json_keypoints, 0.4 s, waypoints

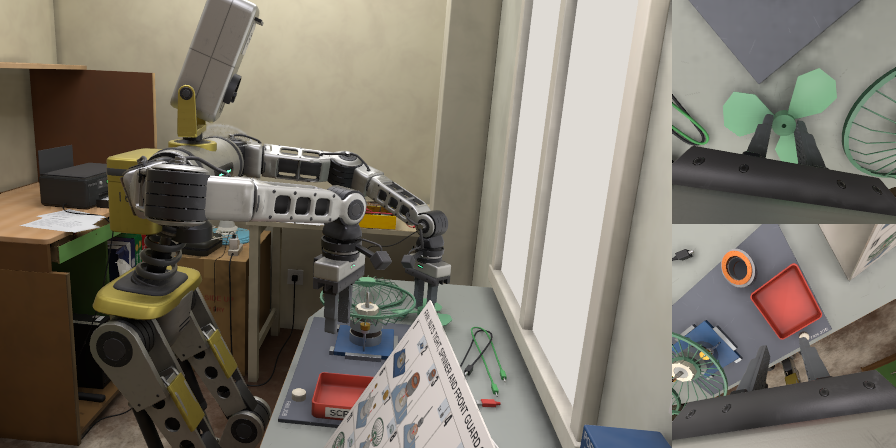R 414 -269 155, 0 0 -100, -29 -96 0, 42. L 570 149 33, 0 0 -100, -68 73 0, 31. Base. Camera 544 -1234 579, -14 96 -25, 99 16 4
{"right": {"points": [413.8, -269.4, 274.7, 422.7, -239.5, 154.8, 404.6, -298.6, 154.7]}, "left": {"points": [570.3, 148.8, 153.5, 552.9, 167.5, 33.5, 587.5, 130.1, 33.5]}, "base": [0.0, 0.0, 0.000]}

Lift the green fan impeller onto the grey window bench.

{"right": {"points": [426.5, -264.1, 296.0, 454.5, -250.0, 176.1, 399.0, -277.3, 176.0]}, "left": {"points": [569.9, 148.7, 142.5, 554.2, 165.4, 22.5, 585.3, 131.8, 22.5]}}
